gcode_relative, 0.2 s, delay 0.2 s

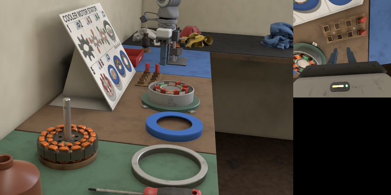R 532 -461 84, 0 0 -100, -26 -96 0, 29. Camera 581 747 382, 1 -94 -34, -100 -2 5

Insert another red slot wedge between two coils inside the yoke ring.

G91 G1 X6.1 Y-24.7 Z-9.6 A0.0 B0.0 C2.0 S28.9
